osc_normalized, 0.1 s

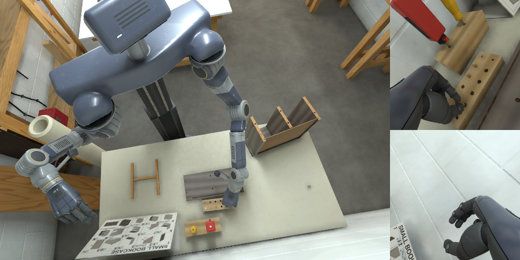R 297 -412 1334, 52 -1 -86, 82 27 50, 30, tips 15 24 124, 23 69 125, 6 69 126, -10 40 66, -21 39 59. L 495 39 845, 0 0 -100, -59 81 -1, 0, tips 15 -37 124, 16 -55 126, 7 -44 68, -10 -41 60, -22 -40 55. Base. Camera 529 -74 2031, -37 15 -91, 54 84 -8

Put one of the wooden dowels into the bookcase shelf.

[0.000, 0.000, 0.000, 0.000, 0.000, 0.000, 0.37, 0.000, 0.000, 0.000, 0.000, 0.000, 0.000, 0.000, 0.000, 0.000, 0.000, 0.000, 0.000, 0.000, 0.000, 0.000, 0.000, 0.000, 0.039, 0.000, 0.000, 0.000, 1.00, 0.000, 0.000, 0.000, 0.000, 0.000, 0.000, 0.000, 0.000, 0.000, 0.000, 0.000, 0.000, 0.000, 0.000, 0.000, 0.000, 0.000, 0.000]
